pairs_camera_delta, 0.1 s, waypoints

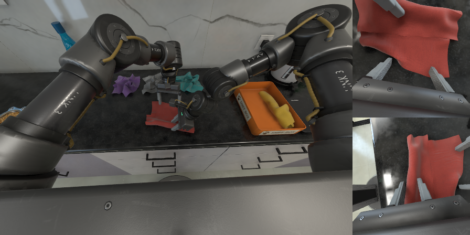R -10 36 570, -51 43 74, -3 -87 48, 33. L -38 -79 658, -1 80 61, -97 -15 18, 99. Base. Head -3 56. Camera 521, 0 -56 -83

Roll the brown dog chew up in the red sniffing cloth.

R: position x=+0 y=+0 z=+1 rotation rx=-0.2 ry=+0.0 rz=-0.2 grip=-1 | L: position x=+0 y=+2 z=+5 rotation rx=-0.4 ry=+1.4 rz=-0.5 grip=+1 | base forward=+0 left=+0 turn_left=-0.1 | head pan=-0.2 tilt=-0.1
